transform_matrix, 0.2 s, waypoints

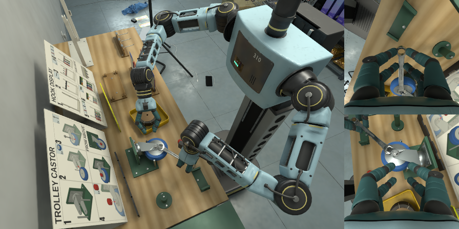R 504 -26 924, 14 64 -76, 98 -21 0, 24, tips 18 -20 131, 19 20 131, -19 20 131, -19 -19 131. L 410 164 899, 2 -1 -100, 82 57 1, 13, tips 19 14 131, 19 -15 131, -19 -12 131, -19 11 130. Base. Camera 596 440 1672, -23 -54 -81, -93 38 1
right matrix: 0.163 0.977 0.136 0.504 0.738 -0.212 0.640 -0.026 0.655 -0.004 -0.756 0.924; gripper: 0.024; thumb: 0.018 -0.020 0.131; index: 0.019 0.020 0.131; middle: -0.019 0.020 0.131; ring: -0.019 -0.019 0.131
left matrix: -0.575 0.818 0.016 0.410 0.818 0.575 -0.008 0.164 -0.016 0.008 -1.000 0.899; gripper: 0.013; thumb: 0.019 0.014 0.131; index: 0.019 -0.015 0.131; middle: -0.019 -0.012 0.131; ring: -0.019 0.011 0.130
base: 0.000 0.000 0.000

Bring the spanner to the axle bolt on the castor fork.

right middle: -0.019 0.020 0.132
left matrix: -0.580 0.815 0.015 0.415 0.815 0.580 -0.009 0.161 -0.016 0.007 -1.000 0.899; gripper: 0.000; thumb: 0.019 0.004 0.127; index: 0.019 0.001 0.124; middle: -0.019 0.003 0.124; ring: -0.019 -0.004 0.124
